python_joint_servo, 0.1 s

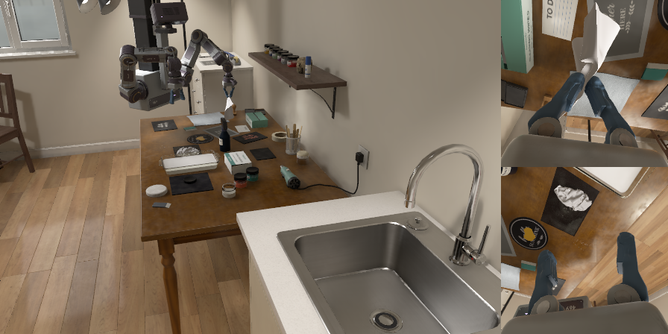R joints 157 23 42 96 75 -57 -36, 365 -214 323, 0 0 -100, 0 -100 0, 72. L joints 170 24 0 121 33 -43 -74, 323 318 215, 0 0 -100, -71 -70 0, 2. Torso joints 481. Base. Camera 1780 -1808 898, -48 77 -42, 86 52 -2
right.servo_j([2.744, 0.396, 0.740, 1.678, 1.316, -0.999, -0.626])
right.gripper.move(0.072)
left.servo_j([2.963, 0.420, -0.006, 2.118, 0.568, -0.742, -1.283])
left.gripper.move(0.002)
torso.move(0.481)
base.move(0.000, 0.000, 0.000)

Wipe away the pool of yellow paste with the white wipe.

right.servo_j([2.745, 0.396, 0.739, 1.677, 1.317, -0.999, -0.627])
left.servo_j([2.947, 0.402, 0.099, 2.186, 0.550, -0.708, -1.146])
left.gripper.move(0.000)
